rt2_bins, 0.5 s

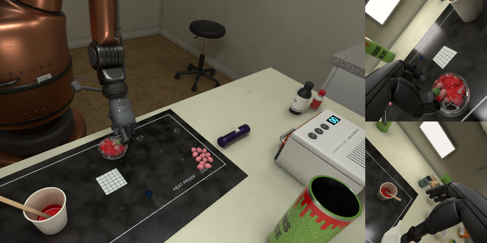R 529 -135 1048, 0 0 -100, 100 0 0, 81, tips 13 -10 103, 18 89 104, 3 90 105, -11 90 102. L 531 135 805, 3 -7 -100, -100 5 -3, 12, tips 14 -22 91, 15 -57 92, 5 -36 62, -9 -34 55. Camera 950 -60 1270, -54 54 -65, 62 77 12

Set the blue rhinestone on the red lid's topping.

0 128 128 128 128 128 128 0 128 128 128 128 128 128 128 128 128 128 128 128 211 121 133 128 128 128 216 128 128 128 128 128 128 128 128 128 128 128 128
